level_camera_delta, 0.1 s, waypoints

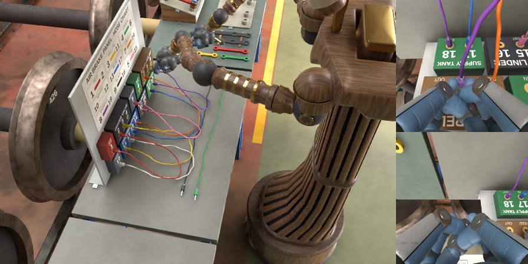R -92 1506 1883, -56 82 13, -72 -40 -57, 0, tips 0 28 135, -29 2 100, 0 27 179, -27 0 179. L -273 1501 1688, -51 85 12, 41 37 -83, 0, tips 0 -28 135, -29 -2 100, 4 -16 175, -15 4 174. Base. Camera 1705, -3 77 64, 100 4 0

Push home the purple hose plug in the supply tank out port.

R500500500500500500500t500506486i504498514m500500500r501500500 L490502502500500500500t500494486i504502513m492512493r512493493 B500500500
